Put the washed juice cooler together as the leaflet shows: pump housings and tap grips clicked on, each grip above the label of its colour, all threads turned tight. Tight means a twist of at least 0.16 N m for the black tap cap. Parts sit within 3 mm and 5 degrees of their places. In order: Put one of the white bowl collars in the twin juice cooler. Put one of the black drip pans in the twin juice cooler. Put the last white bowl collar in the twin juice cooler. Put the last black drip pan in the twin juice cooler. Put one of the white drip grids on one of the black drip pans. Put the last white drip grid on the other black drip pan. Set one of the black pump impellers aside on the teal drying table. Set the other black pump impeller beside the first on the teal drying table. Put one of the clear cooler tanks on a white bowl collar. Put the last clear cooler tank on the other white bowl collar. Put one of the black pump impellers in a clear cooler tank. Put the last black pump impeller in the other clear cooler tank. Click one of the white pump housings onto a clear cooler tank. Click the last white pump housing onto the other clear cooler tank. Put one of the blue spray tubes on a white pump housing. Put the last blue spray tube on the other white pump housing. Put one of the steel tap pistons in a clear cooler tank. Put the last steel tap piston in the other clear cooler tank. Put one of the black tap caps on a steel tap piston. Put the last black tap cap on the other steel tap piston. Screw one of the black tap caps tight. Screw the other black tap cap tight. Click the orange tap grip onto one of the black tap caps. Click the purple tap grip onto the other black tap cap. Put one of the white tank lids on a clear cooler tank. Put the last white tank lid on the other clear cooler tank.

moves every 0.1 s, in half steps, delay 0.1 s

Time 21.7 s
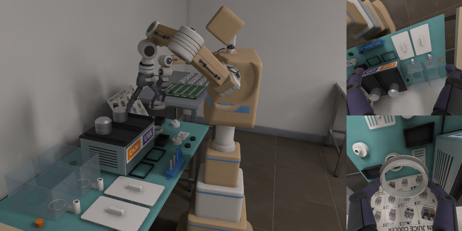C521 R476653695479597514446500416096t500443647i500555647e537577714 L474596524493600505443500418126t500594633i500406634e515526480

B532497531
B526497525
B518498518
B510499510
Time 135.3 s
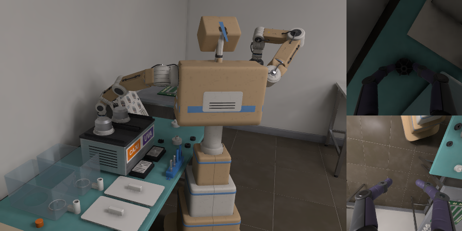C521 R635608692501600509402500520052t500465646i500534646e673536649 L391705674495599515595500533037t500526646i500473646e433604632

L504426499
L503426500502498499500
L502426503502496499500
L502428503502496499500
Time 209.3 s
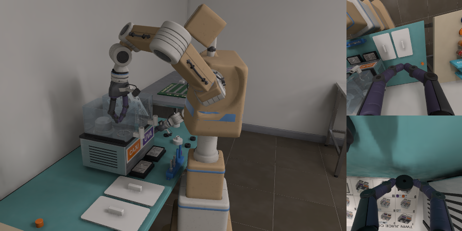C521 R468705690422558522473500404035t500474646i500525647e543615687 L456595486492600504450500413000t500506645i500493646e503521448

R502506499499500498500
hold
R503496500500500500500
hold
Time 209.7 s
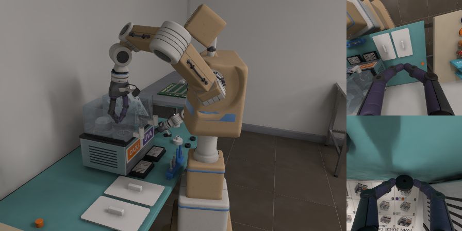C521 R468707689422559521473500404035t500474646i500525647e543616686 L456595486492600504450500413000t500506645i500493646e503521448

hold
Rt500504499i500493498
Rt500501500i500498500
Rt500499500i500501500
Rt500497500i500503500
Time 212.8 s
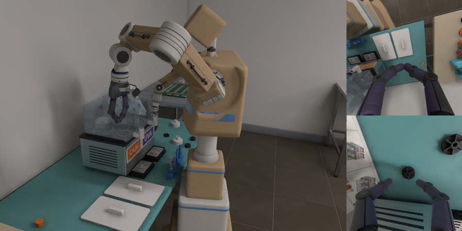C521 R466697690480598505590520461053t500465646i500534647e521591694 L456595486492600504450500413000t500507645i500493646e503521448

R500498500504438479500 Li500503499
R499498498502438480500
R499498498499448483500
R502498499498462488500
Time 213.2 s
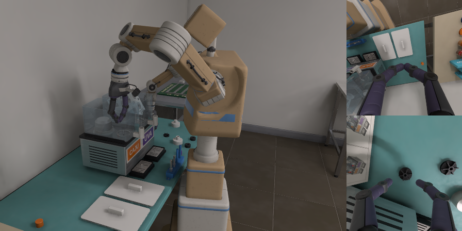C521 R466697690495600501600505507053t500465646i500534647e511591689 L456595486492600504450500413000t500507645i500493646e503521448

R502498499501478494500
hold
hold
hold
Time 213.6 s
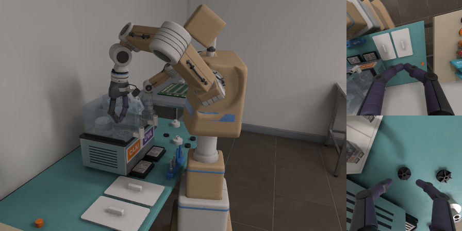C521 R466697690500600500597500526053t500465646i500534647e507591686 L456595486492600504450500413000t500507645i500493646e503521448

hold
hold
R503498498
R505498496
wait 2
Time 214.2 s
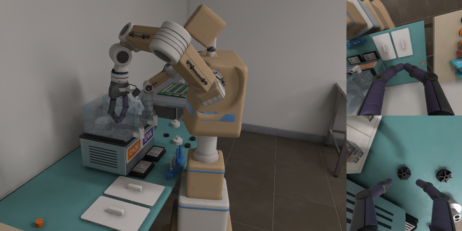C521 R466697690500600500597500526053t500465646i500534647e507591686 L456595486492600504450500413000t500507645i500493646e503521448

hold
R501514502500502500500
R501530502
R503538500500502500500
R502536499
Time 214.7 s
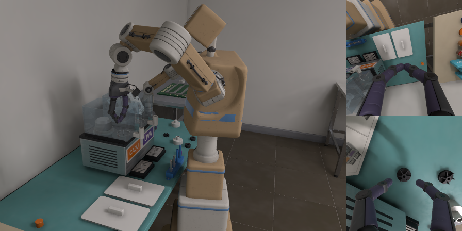C521 R466701690500600500597500525053t500465646i500534647e506594683 L456595486492600504450500413000t500507645i500493646e503521448

R502534499
R502528499
R503516500
hold
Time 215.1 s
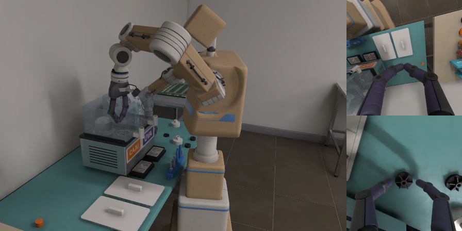C521 R466709690501600500597499524053t500465646i500534647e503600677 L456595486492600504450500413000t500507645i500493646e503521448

R502498499
R502498499498500501500
hold
hold
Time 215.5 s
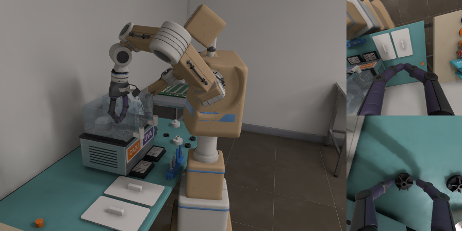C521 R466710690501600500597500524053t500465646i500534646e503601676 L456595486492600504450500413000t500507645i500493646e503521448

Rt500505500i500495500
hold
Rt500505500
Rt500505500i500495500
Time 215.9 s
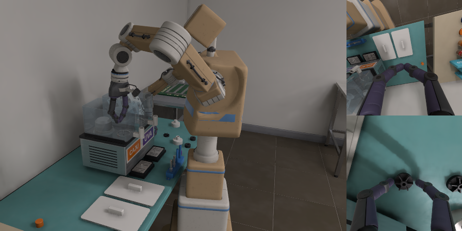C521 R466710690501600500597500524047t500469646i500532646e503601676 L456595486492600504450500413000t500507645i500493646e503521448

Rt500505500i500495500
Rt500505500
Rt500505500i500495500
Rt500501500i500498500
Rt500504499i500493499
Rt500505498i500491498
Rt500506498i500490498
Ri500491498
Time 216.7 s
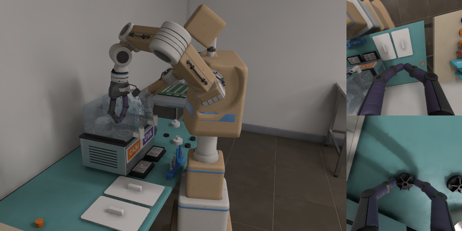C521 R466710690500600500597500524037t500475646i500528646e503601676 L456595486492600504450500413000t500507645i500493646e503521448

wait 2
R503476498 Lt500501499i500500499
R503450498 Lt500512501i500489501
R502424499500498500500 Lt500524501i500477501
R502408499498496501500 Lt500525501i500475501
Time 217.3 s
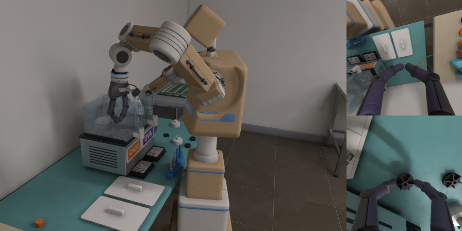C521 R466703690500600500597500524037t500475646i500528646e505597681 L456595486492600504450500413008t500513646i500488646e503521448

R499394498500494503500
R498388497498492504500
R493386495497492505500 Lt500501499i500497499
R492384496498492507500
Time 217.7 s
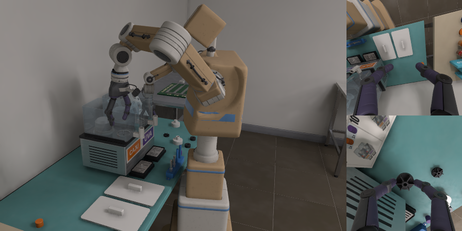C521 R465681690497600499596503529037t500475646i500528646e512583691 L456595486492600504450500413050t500534646i500467647e503521448

R489384496496490508500 Lt500499500
R487388493495488509500
R484388490494486512500 Li500501500
R480390488494486515500e517454509 Le495500504
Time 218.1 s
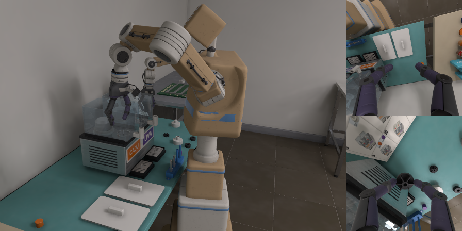C521 R462658689489599497593511536037t500475646i500528646e519572697 L456595486492600504450500413049t500533646i500467646e503521448

R476388483492484516500e515450506
R474392477492482516500e507450499
R471394470490480516500e502446496
R467398462490478516500e495446491
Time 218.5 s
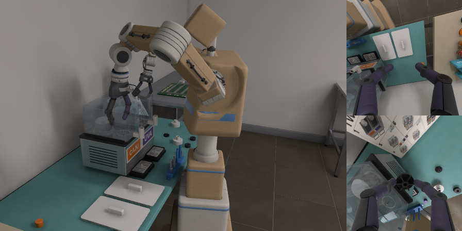C521 R456635685478597489585525546037t500475646i500528646e523562699 L456595487492600504450500413048t500533646i500468646e503521448

R464408452491476515500e486448486
R464414439492474512500e475450479
R465426423495474507500e464450470
R467438414498474501500e450450460
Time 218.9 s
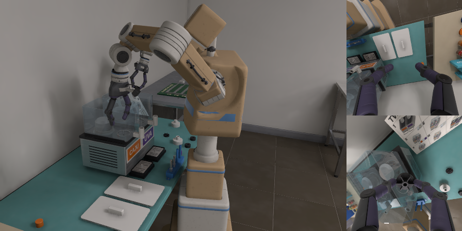C521 R448616674471593479573536559037t500475646i500528646e522551697 L456595487492600504450500413048t500533646i500468646e503521448

R471452406500476497500e440456450
R475464397503476495500e436462441
R481476390508476491500e433458428
R485486392511480491500e434456417
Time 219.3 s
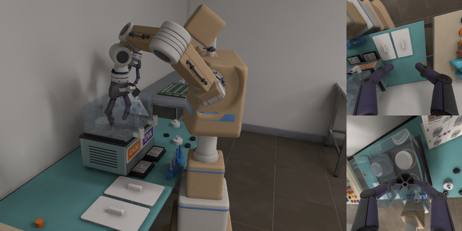C521 R441607653478595476561532572037t500475646i500528646e510541687 L456595486492600504450500413048t500533646i500468646e503521448

R488492389513480490500e434464407
R493498388514480489500
R495504384514482489500e440476386
R500508388514484489500e451478378
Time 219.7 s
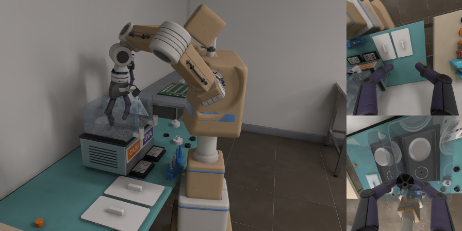C521 R439606629490598484552519583037t500475646i500528646e497533668 L456595486492600504450499413048t500533646i500468646e503521448

R502510391515484490500
R505516391517482492500
R507522393515482493500
R507530400513482494500
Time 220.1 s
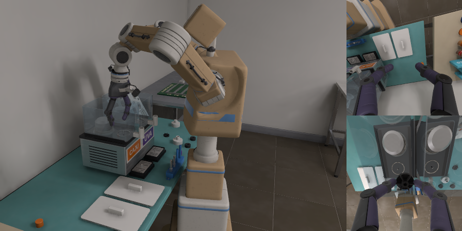C521 R439610605499600495542505591037t500475646i500528646e488531641 L456595486492600504450500413048t500533646i500468646e503521448

R507552438508486497500
R506574475502492499500
R504586499
R504588505
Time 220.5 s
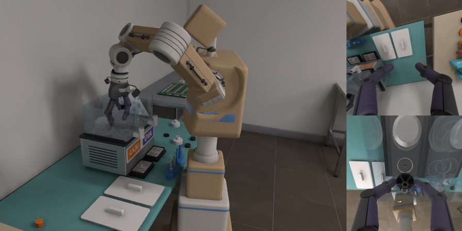C521 R439623593502600501534499594037t500475646i500528646e484538624 L456595486492600504450500413048t500533646i500468646e503521448

R504588502
R503586500
R503574500
R504560502
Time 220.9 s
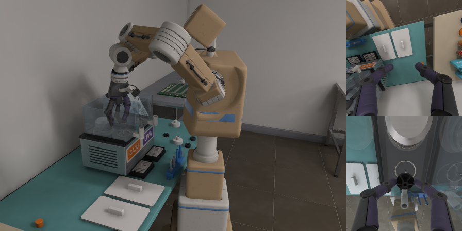C521 R439642593502600500534499594037t500475646i500528646e480550625 L456595486492600504450500413048t500533646i500468646e503521447

R504534505
hold
hold
R503496500501498502500
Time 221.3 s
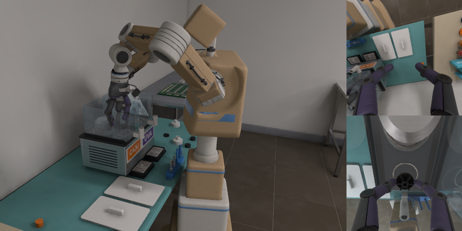C521 R440649593502600500534499594037t500475646i500528646e479555625 L456595486492600504450500413048t500533646i500468646e503521448

hold
R502496503500500500500
R502496503
hold
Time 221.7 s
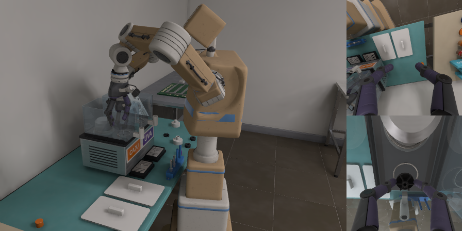C521 R439649593501600501534499594037t500475646i500528646e479555624 L456595486492600504450500413048t500533646i500468646e503521448

hold
hold
R505498503
R505498506 L504496505
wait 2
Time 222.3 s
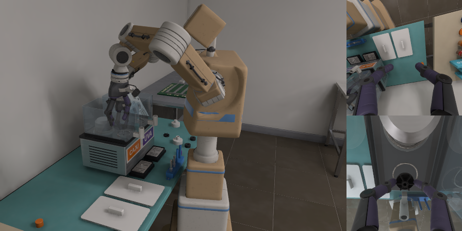C521 R440649594501600501534499594037t500475646i500528646e479555625 L456595486492600504450500413048t500533646i500468646e503521448

R504496502
hold
R504502502
R502510503499500498500
